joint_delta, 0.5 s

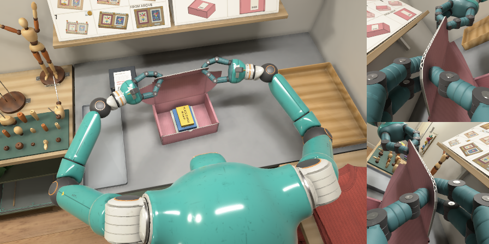R joints 41 40 -18 86 126 -53 -19, 546 -88 1052, 25 97 1, 75 -20 63, 0, tips 0 -6 145, 12 11 147, -12 7 147. L joints 37 47 -23 97 126 -38 -17, 537 92 1051, 37 -93 0, -72 -29 -64, 0, tips 0 8 144, 12 -8 147, -12 -4 146. Torso joints 484. Base. Camera -192 150 1944, 51 -11 -85, -20 -98 1

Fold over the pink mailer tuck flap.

R414442568568381514063501t500518490i500483492m500483491 L412439560557355511084500t500482490i500520490m500515492 B500500500
